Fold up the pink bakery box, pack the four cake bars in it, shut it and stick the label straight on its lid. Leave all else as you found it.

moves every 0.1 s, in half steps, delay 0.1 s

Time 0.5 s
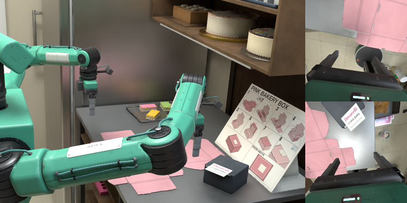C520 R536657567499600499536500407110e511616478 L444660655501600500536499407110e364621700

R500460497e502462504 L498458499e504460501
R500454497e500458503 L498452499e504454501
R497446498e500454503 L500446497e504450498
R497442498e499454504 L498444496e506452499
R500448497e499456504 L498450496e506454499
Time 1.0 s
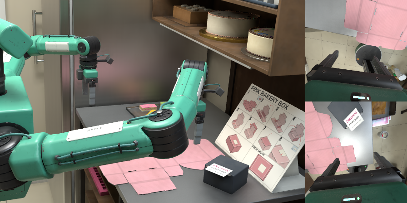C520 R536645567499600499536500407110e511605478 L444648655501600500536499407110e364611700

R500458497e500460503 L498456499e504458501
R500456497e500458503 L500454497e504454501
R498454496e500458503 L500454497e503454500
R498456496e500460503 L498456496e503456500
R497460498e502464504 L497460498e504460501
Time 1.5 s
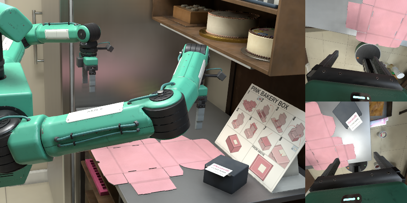C520 R536633567499600499536500407110e511593478 L444636655501600500536499407110e364599700

R498458499e502460504 L498456499e504456501
R498454499e500456503 L500454497e504452501
R498452496e500456503 L498452496e506452499
R498452496e500458503 L498452496e506454499
R500454497e500460503 L500454497e504456501
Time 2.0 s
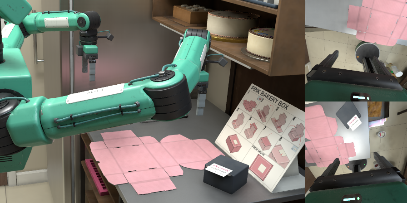C520 R536621567499600499536500407110e511582478 L444624655501600500536499407110e364587700

R500454497e502458504 L500454497e504456501
R500454497e500456503 L498452499e503454500
R497456498e500458503 L497454498e503454500
R497456498e500460503 L498456496e503456500
R498458496e500462503 L498458496e506458499
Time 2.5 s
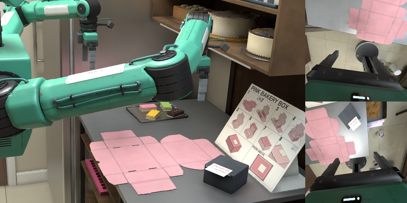C520 R536610567499600499536500407110e511570478 L444612655501600500536499407110e364575700

R500460497e500464503 L500460497e504460501
R500460497e502462504 L500458497e504458501
R498454496e502458504 L498454496e504454501
R498452496e500456503 L497454498e504454501
R497450498e500456503 L497452498e504452501
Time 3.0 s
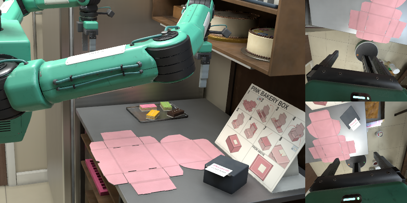C520 R536599567499600499536500407110e511559478 L444601655501600500536499407110e364564700

R497452498e502456504 L498452496e506452499
R498454496e500456503 L498452496e506452499
R498454496e500458503 L500454497e506454499
R498458496e502460504 L500456497e506456499
R500464497e502462504 L498462496e504456501
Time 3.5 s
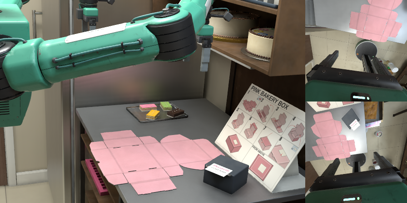C520 R536586567499600499536500407110e511546478 L444589655501600500536499407110e364552700

R500472497e502468504 L498472496e503462500
R497478498e500478503 L497478498e503474500
R497488498 L497486498e504490501
Le506494499
hold
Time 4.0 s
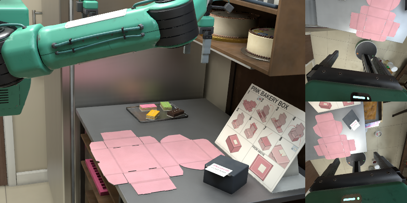C520 R536581567499600499536500407110e511539478 L444584655501600499536499407110e364545700

L500496497
R498496496
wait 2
L500500497
L501502498503500500500
L501506498504500501500
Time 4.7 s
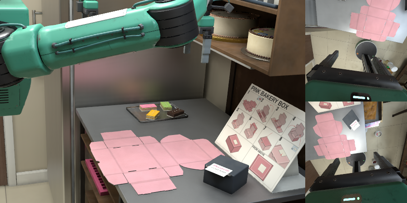C520 R536581567499600499536500407110e511539478 L444584655501600500536499407110e364544700

L504510498504502501500
L506516499506502502500e522504502
L507520501507502501500e522506502
L510522500509502502500e526508503
L512526501509504502500e529510502
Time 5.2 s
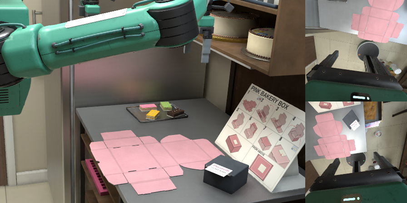C520 R536581567499600499536500407110e511539478 L446588655500600504535504406110e367545700

L513530500510504503500e530508503
L513536500512506501500e534512502
L516538500512506501500e537514501
L517542498512506501500e540518501
L517546495513508500500e540522501
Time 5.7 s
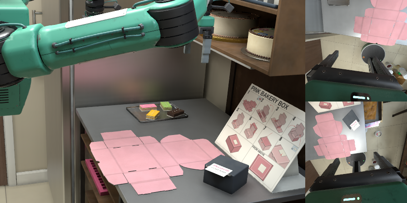C520 R536581567499600499536500407110e511539478 L450597656498599514530514406110e374548701

L518550494513508500500e543528501
L517552491513510500500e543532501
L518554486511510499500e544536499
L518558484510512497500e544540496
L517560478510512497500e542548498
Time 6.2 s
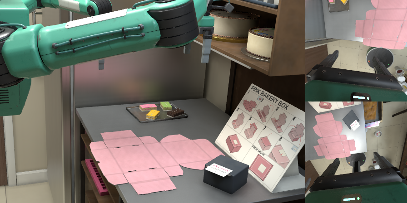C520 R536581567499600499536500407110e511539478 L455611655499597525523525406110e384556701

L515562474509512495500e543554493
Re501502506 L515564471508512493500e539558492
L513566467507512495500e539562490
L511568460505512494500e534570489
L507568455503512492500e530578485
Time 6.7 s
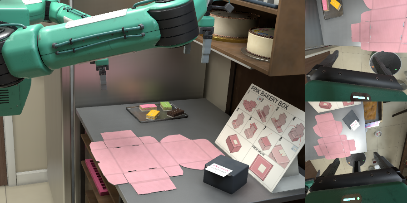C520 R536581567499600499536500407110e511539478 L460629649505594533514532406110e395570699

L505568451502512491500e524582483
L504564447499512492500e518582481
L499564443497510490500e514584475
L494562439496508489500e504586475
L491560437494508488500e498588470
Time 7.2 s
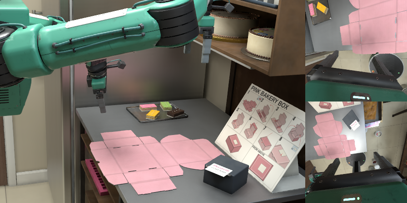C520 R536581567499600499536500407110e511539478 L462647636515593532506532405110e400591694

L488554435493506487500e492586468
L485552435493504487500e484588465
L482548432491502488500e480588461
L478544434490500487500e471586457
L477538439490496487500e465580457
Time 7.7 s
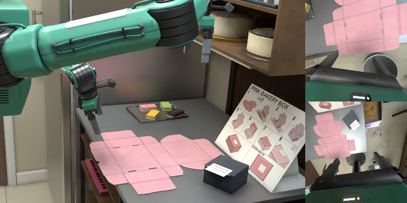C520 R536581567499600499536500407110e511539478 L459663619527593526505525403110e398615685

L474534439489494489500e460578454
L474528442489494489500e457572451
L471526447490492490500e451568452
L468522450490490490500e448564449
L469516455492490491500e445556450
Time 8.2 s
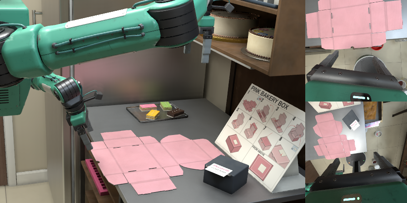C520 R536581567499600499536500407110e511539478 L452673603536592518514514402110e383639670

L468514460492488491500e443548450
L468512463492488491500e443544450
L469510468493486492500e444540451
L468508473495486493500e443534450
L469506478497486495500e443528453
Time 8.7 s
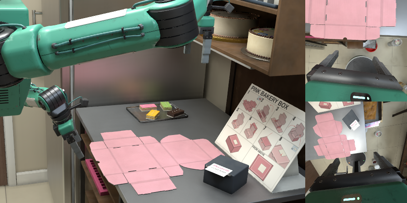C520 R536581567499600499536500407110e511539478 L444676594540590516524506403110e371649659

L469506481495486496500e446522455
L471504482495486496500e449518458
L473502486497486498500e452514460
L475502490500486497500e457512464
L475502493500488497500e460510466
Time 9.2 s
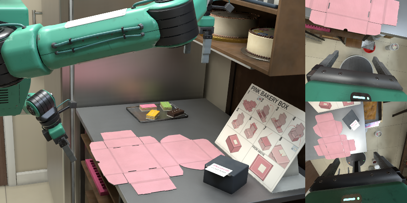C520 R536581567499600499536500407110e511539478 L437678589541590518537501407110e356654647

L477500494498490499500e462508470
L478500496498490499500e467504474
L482500496498492499500e473502476
L484500498500492500500e478502480
L487500497e484502485
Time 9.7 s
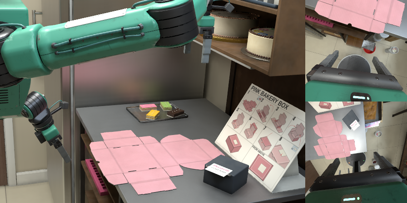C520 R536581567499600499536500407110e511539478 L431679587540589520546500411110e346656640

L491500498501496498500e489502489
L493500499
L496498499
hold
hold
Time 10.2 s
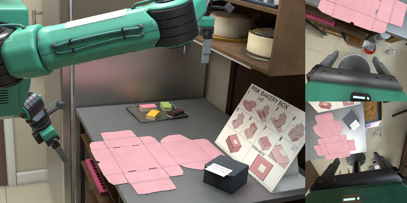C520 R536581567499600499536500407110e511539478 L429679587540589522549500413110e343656637

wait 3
L497498498
hold
hold
L497498500
hold
R493502505503502502500
R489508514508504503500
R483516525511506506500
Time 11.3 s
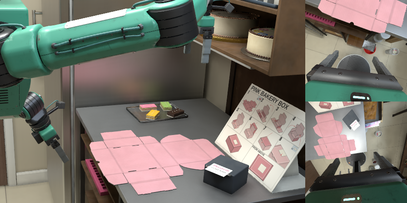C520 R536581567499600500536501407110e511539478 L429678587540589522548500413110e343656637

R478520534515508510500
R470524545522512514500
R464526553525516520500e508530503
R457528561527520524500e508536506
R450526570530524526500e508542506
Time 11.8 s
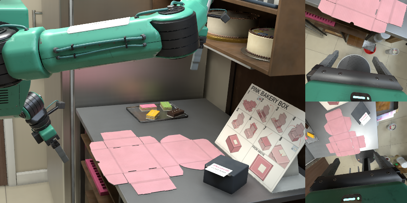C520 R530587577489598516526519405110e513545479 L429678587540589522548500413110e343656637

R445522574533528533500e508548503
R441514578535532540500
R440506580536536548500
R439498582535540556500
R443488580533544564500e503568502
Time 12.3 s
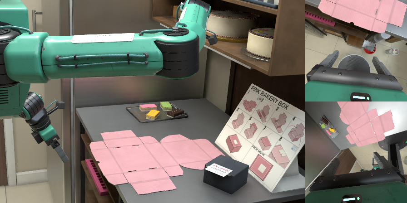C520 R516592598468581549489548413110e515559480 L429678587540589522548500413110e343656637

R451476576533546572500 Le504500498
R461468569531550580500
R476460560529552589500
R495460549527550595500
R516462538525550601500
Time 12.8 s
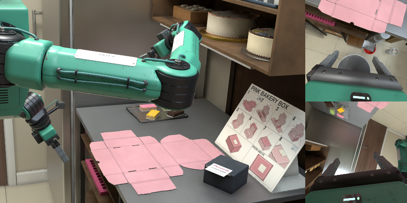C520 R505586617457535583424537446110e514577479 L429678587540589522548500413110e343656637

R533470526523550610500
R551480512522548614500
R566494503521548616500
R572512498522546614500
R576530496524544613500
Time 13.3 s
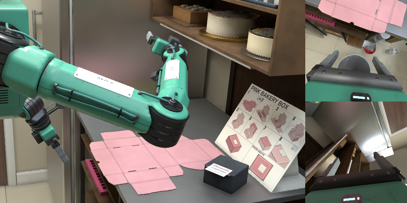C520 R516580623491488599413453486110e509599477 L429678587540589522548500413110e343656637

R576550494524544613500e459590524
R570566489523544610500e459578526
R560586481524546608500e454576530
R549606473523546607500e448576530
R534620466519546602500e447572529
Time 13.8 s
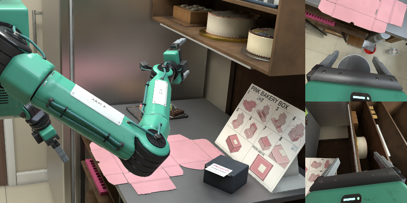C520 R535595621547488588492401491110e498621483 L429678587540589522548500413110e343656637

R516634460518548600500e445568528 L498500499
R497640455516550596500e443562527
R480638451512548591500e443558524
R461638449509548586500e444554522
R445632447504548579500e444548522
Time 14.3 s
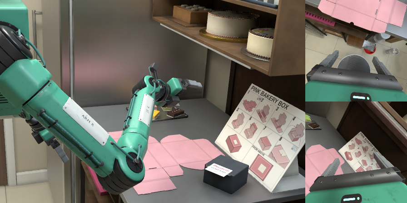C520 R538630611571533562563432463110e484638489 L429679587540589522548500413110e343656637

R434622448500546574500e446542521
R427608448498544567500e447538519
R421596448495542562500e449534516
R420580453492538555500e453528514
R421568455492534549500e457524512
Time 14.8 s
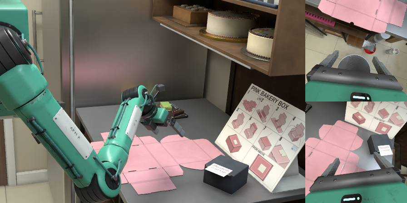C520 R521661597555576535572479433110e469650493 L429679587540589522548500413110e343656637

R422556460491530544500e460522512
R432544464489526537500e466518511
R438534469491522531500e470514509
R448526472490518525500e475510506
R459518478492514519500e481508505
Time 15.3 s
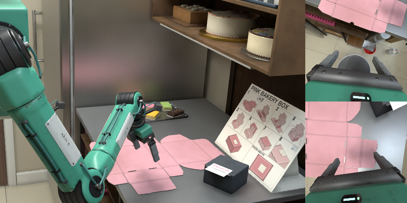C520 R502676587528594517556498417110e459656495 L429679587540589522548500413110e343656637

R470512484495510513500
R480506490495506509500
R489502494
R497500498
hold
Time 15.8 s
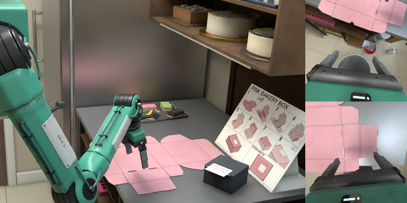C520 R495679584518598510549500413110e455657496 L429679587540589522548500413110e343656637

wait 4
R498496496
hold
hold
hold
B501504498
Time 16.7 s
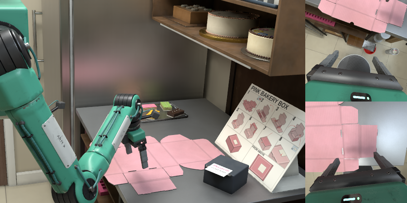C520 R495679583518598510549500413110e455657496 L429679587540589522548500413110e343656637

B505514494
B510527487
B515540481
B519550477
B522555475
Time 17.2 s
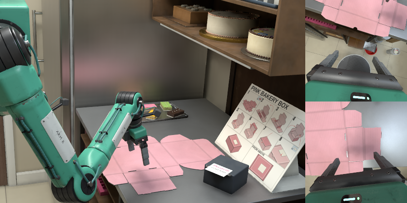C520 R497679591519598509545500411110e454657504 L431678598541589521545500411110e346656649

B523557474
B521556474
B519550476
B516542480
B512530486
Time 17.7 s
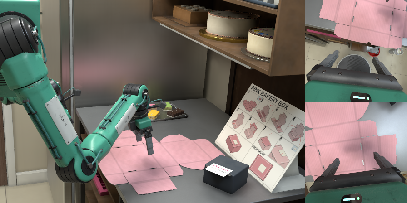C520 R502679612519598507537499407110e451657528 L437679625543589516536500407110e358656682

B506517492
hold
hold
hold
hold
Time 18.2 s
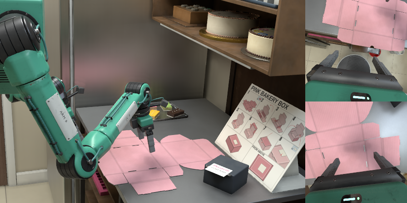C520 R503679614520598507535500406110e450657535 L439678628543589516534500406110e362656691

hold
hold
hold
hold
R497528496 L503522499500500500460
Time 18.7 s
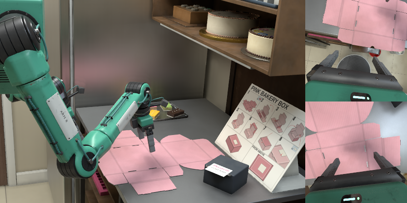C520 R504679616520598507535500406110e451657535 L439679629543589516534500406110e362656692

R498558499 L507548504500500500460
R497572501 L509558508500500500460
R499568502 L510556506500500500460
R497558501 L513556505500500500460e508498511
R498548499 L518554505500500500460e511498509
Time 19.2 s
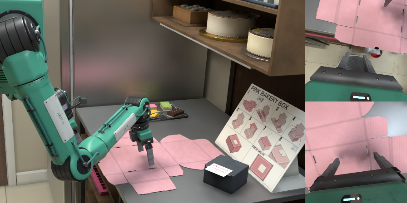C520 R504695616519598507535499406110e447659533 L441691631543589516535500406033e360655694

R498534499 L521552507500500500476e513500505
R498522499 L523552508
R499522497500500500500 L523548508
L521538507
L511522504
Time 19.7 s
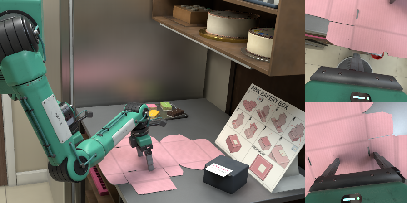C520 R504699616520598508535501406110e445659533 L447705633543589516535500406000e363655695

L504506500
hold
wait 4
L503500499
hold
hold
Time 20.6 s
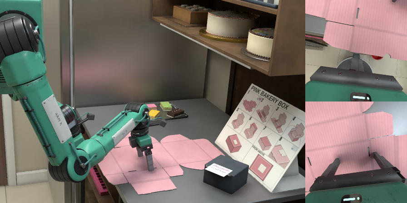C520 R504699616520598508535501406110e446659533 L448707633543589516535500406000e364655695

L500498500
hold
R497518496 L505496503
R498516495 L511494504
L511482504
L508468502
L510452503e515500506
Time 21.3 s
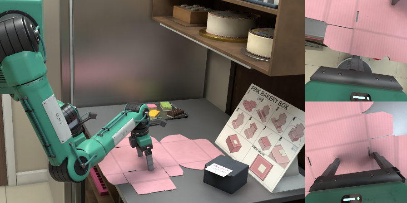C520 R504699616520598508535501406110e445659533 L450705634543589516535500406000e365655695

L519440506e524502506
L539434513e535504503
L555436517e546504500
L562450521500500504500e557506500
L565470523497500510500e562506500
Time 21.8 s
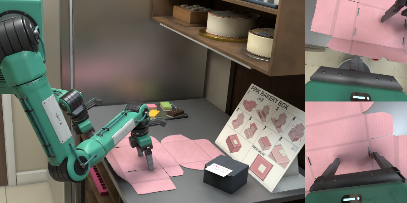C520 R504699616520598508534501406110e445659533 L457691637542589515534500406000e372656696

L567492524496500511500e558504498
L565508523496500511500e554502498
L557524521496500511500
L546532516498500508500
L526526510500500504500
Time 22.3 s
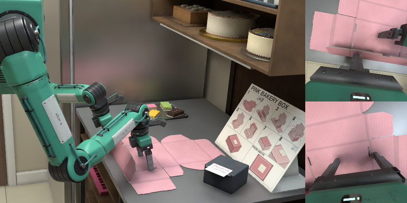C520 R504699616520598508534501406110e445659533 L472690642533594512534500406000e386657696

hold
L489492496498498503500
L467472489498498508500
L444470480497500510500
L433480481496500511500
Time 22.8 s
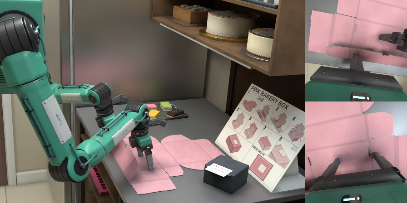C520 R504699616520598508534501406110e445660533 L472689642528595510535500406000e387657695

L427498507490502510500
L429516541485504506500e417462566
L441534561484504496500e402442585
L460540563484504488500
L499522555
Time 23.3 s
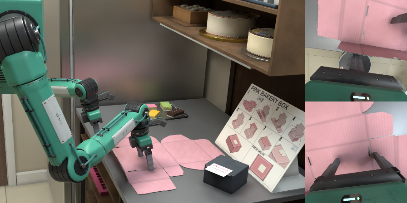C520 R504699616520598508534501406110e445659533 L455691648524597500533492406000e370650705

L536494543
R497516494 L559480526500500500500
L566478509
L569478488
L567480466
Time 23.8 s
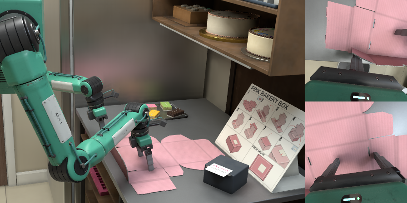C520 R504699616520598508534501406110e445659533 L465690658527596495531487406000e376648711

L556486449
L540492437
L517500429
L500506427e524524454
L481512432e504520463
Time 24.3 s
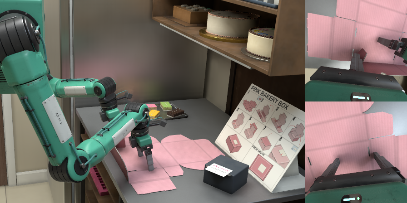C520 R504699616520598508534501406110e445659533 L476688643527596495531487406000e388655698

L470516442
L476514466
L493504492
L521494523497500505500
L546488549495500513500
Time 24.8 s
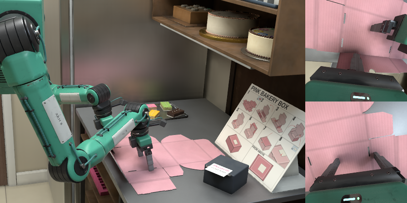C520 R504699616520598508534501406110e445659533 L472691634527596496531487406000e387658694

L559486563496500516500
L561486564497500517540
L560486561499500513540
L559488563502500513540
L555502565504498509533
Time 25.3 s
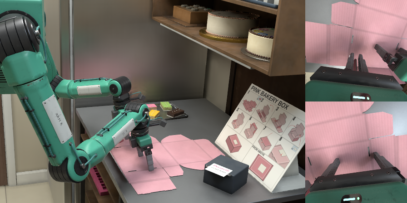C520 R504699616520598508534501406110e445659533 L486687649515599492533488406026e399654699

L552514570505498507500
L548520570503500506500
L546524569503500506500
L538532560
L528540543503500504500
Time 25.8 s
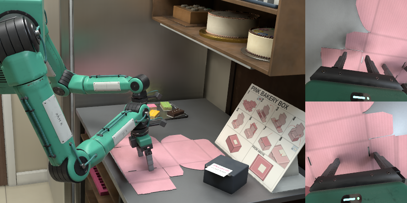C520 R504699616520598508534501406110e445659533 L500691667507600495534493406059e410649703

L515540522
L506534506
L499520497
hold
hold
